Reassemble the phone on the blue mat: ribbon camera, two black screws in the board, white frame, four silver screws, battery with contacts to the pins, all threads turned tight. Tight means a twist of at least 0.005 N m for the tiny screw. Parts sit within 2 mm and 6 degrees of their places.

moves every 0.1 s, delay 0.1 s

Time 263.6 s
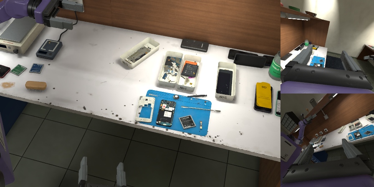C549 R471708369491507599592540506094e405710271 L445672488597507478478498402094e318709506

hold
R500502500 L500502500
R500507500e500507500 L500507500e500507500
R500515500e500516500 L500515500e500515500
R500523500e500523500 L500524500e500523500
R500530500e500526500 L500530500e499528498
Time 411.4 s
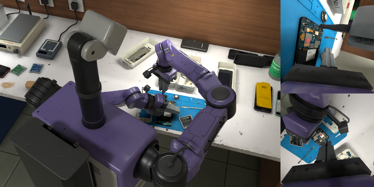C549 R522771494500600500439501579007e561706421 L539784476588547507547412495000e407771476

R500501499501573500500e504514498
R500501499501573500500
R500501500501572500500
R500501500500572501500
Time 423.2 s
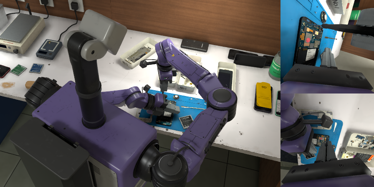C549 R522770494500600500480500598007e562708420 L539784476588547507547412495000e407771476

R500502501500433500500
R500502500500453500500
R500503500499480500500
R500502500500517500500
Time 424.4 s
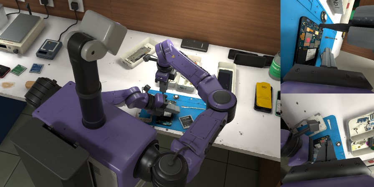C549 R522771494500600499549500587007e562710421 L539784476588547507547412495000e407771476

R499501500501573500500e502515498
R499501500501573500500
R500501501501573501500
R500501501500573500500
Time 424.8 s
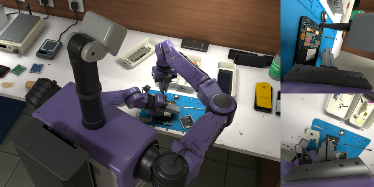C549 R522771494500600500598500517007e562714420 L539784476588547507547412495000e407772476

R500501501500573500500
R500501501500573500500e499517498
R500501501501573500500
R500501501501573500500
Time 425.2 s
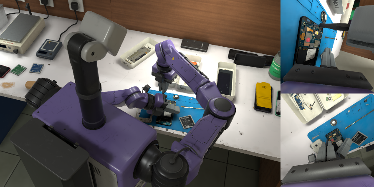C549 R522771494500600499576500435007e562719420 L539784476588547507547412495000e407772476

R500501500500573499500
R500501501500573500500
R500501501500573500500
R500501500500573500500e494519500
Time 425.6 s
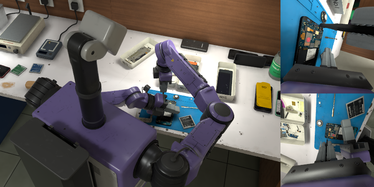C549 R522771494500600500497500400007e561724420 L539784476588547507547412495000e407771476

R500501500500573500500
R500501500500573500500
R500501500500573500500
R500501500500573500500
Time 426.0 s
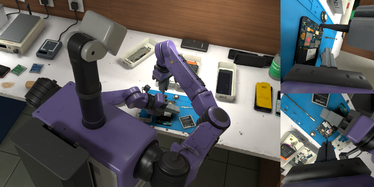C549 R522771494500600501421501439007e559730420 L539784476588547507547412495000e407771476

R500501500500569501500
R500501500500548501500
R500501500500525501500
hold
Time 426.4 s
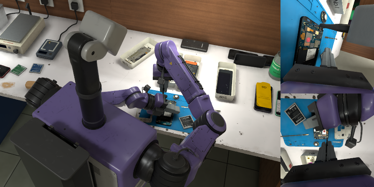C549 R522771494500600501400500508007e556735420 L539784476588547507547412495000e407771476

hold
hold
R499499500
R499497500499498500500
R499496500499493500500
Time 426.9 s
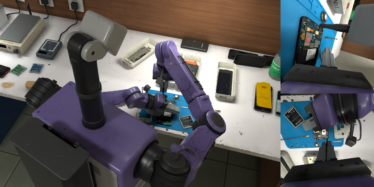C549 R522771494500600500401500511007e556736420 L539784476588547507547412495000e407771476

R500496500500485500500
R500497500500466500500
R501498500500447500500
R500500500500434500500
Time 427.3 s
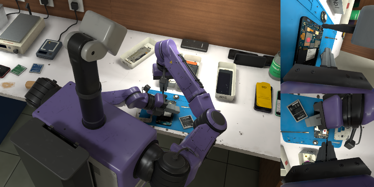C549 R522770494500600500401500486007e557734420 L539784476588547507547412495000e407771476

R500500500500430500500
R499500499500429501500
R500499499500428500500
R500499500500428500500
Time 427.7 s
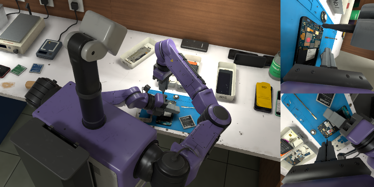C549 R522770494500600500445500417007e559728420 L539784476588547507547412495000e407771476

R500500500500428500500e504488499
R500500500500429500500
R500500499500429501500
R501499499500428500500
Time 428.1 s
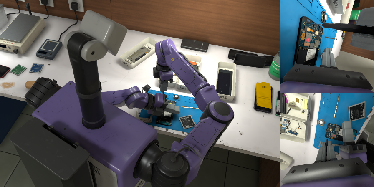C549 R522770494500600500529500404007e561723420 L539784476588547507547412495000e407771476

R500499499500428500500
R500499500500428500500
R500500500500428501500
R501500500500428501500
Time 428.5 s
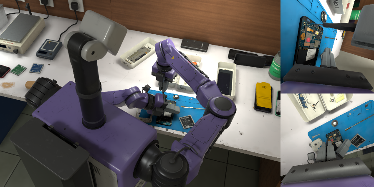C549 R522770494500600500592500460007e562717420 L539784476588547507547412495000e407771476

R501500500500429500500
R501500500500429500500e500490500
R500500500500428500500
R500499500500428500500
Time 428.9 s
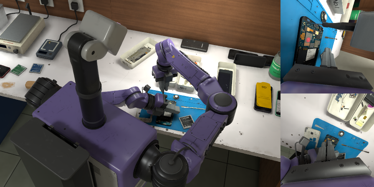C549 R522770494500600500590500544007e562713420 L539784476588547507547412495000e407771476

R500500500500428500500
R500499500500428500500
R500500500500428501500
R500500501500428500500
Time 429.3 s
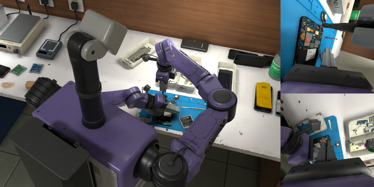C549 R522770494500600500523500597007e562709420 L539784476588547507547412495000e407771476

R500500500500429500500e498495502
R500500500500429500500
R500501500500432500500
R500503500500452500500
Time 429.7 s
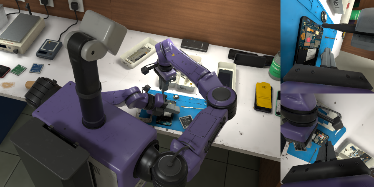C549 R522770494500600500441500581007e561706420 L539784476588547507547412495000e407771476

R500503500500479500500
R500503500500518500500
R500502500500547500500
R500502500500566500500
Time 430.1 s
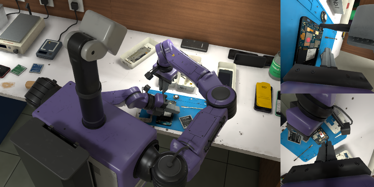C549 R522771494500600500428500570007e561705421 L539784476588547507547412495000e407771476

R500502500500572500500
R500502500500573500500
R500502499500574500500e503513498
R500502499500574501500
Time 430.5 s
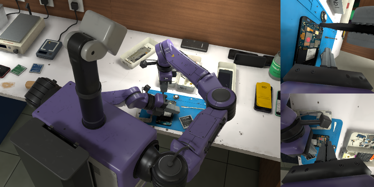C549 R523771494501600500505500600007e561707421 L539784476588547507547412495000e407771476

R500502500500574501500
R500502500500573501500
R499502500500573500500
R499502500500574500500
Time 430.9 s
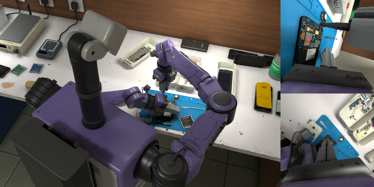C549 R523771494500600500581500559007e562712420 L539784476588547507547412495000e407771476

R499502500500574500500e500518499
R500502500500574500500
R500502500500574500500
R500502500500574500500
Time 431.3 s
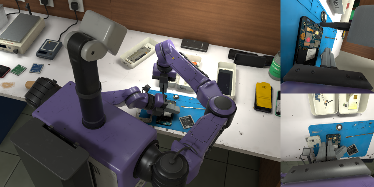C549 R522771494500600500597500474007e562716420 L539784476588547507547412495000e407771476

R500502500500573500500
R500503500500573500500
R500504500500573500500
R500504500499573500500
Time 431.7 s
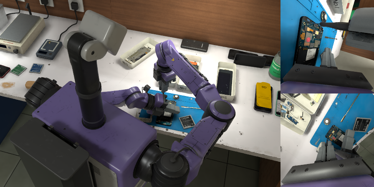C549 R522771494500600501541501409007e561721420 L539784476588547507547412495000e407771476

R500505500499573500500
R500505500499573500500e493522499
R500505500500574500500
R500505500500574501500
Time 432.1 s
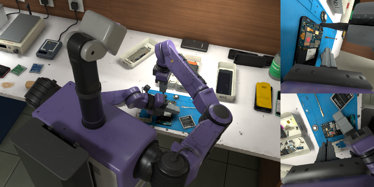C549 R522771494501600500456501410007e560727420 L539784476588547507547412495000e407771476

R500505500500574501500
R500505500500573501500
R500505500499569501500
R500505500499549501500
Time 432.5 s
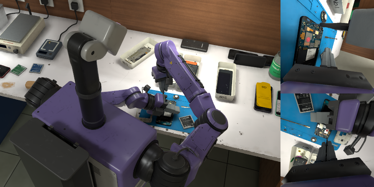C549 R522771495501600501403501477007e557733420 L539784476588547507547412495000e407771476

hold
hold
hold
hold
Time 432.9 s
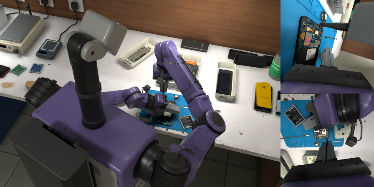C549 R522771495501600500400501509007e556736420 L539784476588547507547412495000e407771476

R499501499
R499497499
R500496499500495501500
R500495500500486501500
R500497500500466500500
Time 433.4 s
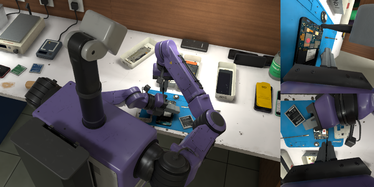C549 R522771494500600500400500507007e556735420 L539784476588547507547412495000e407771476

R499498500500447500500
R500500500500434500500
R500500499500430500500
R500500499500429500500
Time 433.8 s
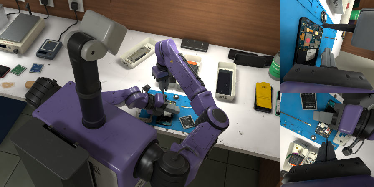C549 R522770495500600500415500447007e558731420 L539784476588547507547412495000e407771476

R499499499500428500500
R500499500500428500500
R500500500500428500500
R500500499500429500500
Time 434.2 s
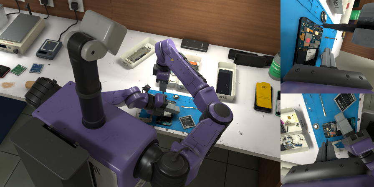C549 R522770494500600500486500401007e560725420 L539784476588547507547412495000e407771476

R500500499500429500500e503488500
R500499499500429501500
R500499500500428501500
R501500500500428500500
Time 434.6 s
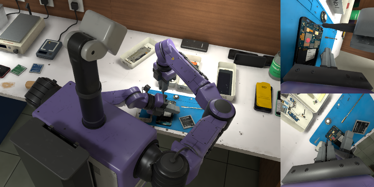C549 R522770494500600500567500425007e561720420 L539784476588547507547412495000e407771476

R501500500500428500500
R500500500500429500500
R500499500500429500500
R500499500500428500500
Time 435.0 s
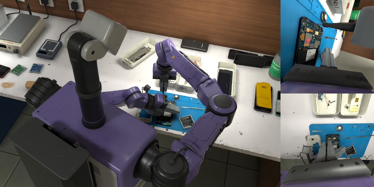C549 R522770494500600500600500503007e562715420 L539784476588547507547412495000e407771476

R501500500500428501500e501491499
R501500500500428501500
R500500500500429501500
R500500500500428500500
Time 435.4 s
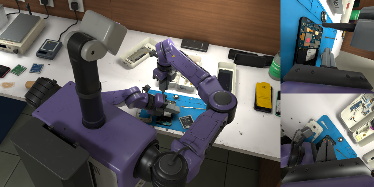C549 R522770494500600500562500578007e562711420 L539784476588547507547412495000e407771476

R500500500500428500500
R500500500500428500500
R500500501500429500500
R500500501500429500500e498495501
